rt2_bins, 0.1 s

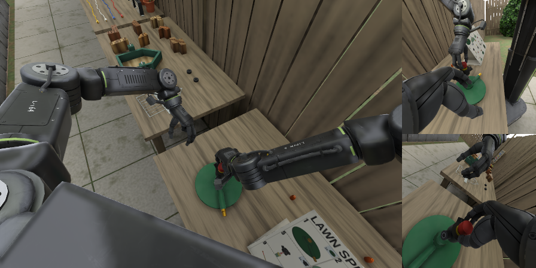R 384 36 190, 0 -1 -100, 78 62 -1, 32, tips 13 17 105, 20 62 105, 5 62 105, -9 36 47, -19 35 42. L 420 208 225, -51 4 -86, 8 100 0, 53, tips 13 -6 105, 20 -72 105, 5 -72 105, -8 -34 55, -18 -33 50. Base. Camera 122 24 770, 52 18 -83, 33 -94 0

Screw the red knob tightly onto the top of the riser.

0 128 128 128 128 128 168 150 128 128 128 128 128 128 128 128 128 128 128 129 128 128 129 128 128 128 128 128 128 86 128 128 128 128 128 128 128 128 128 128 128 128 128 128 128 128 128 128
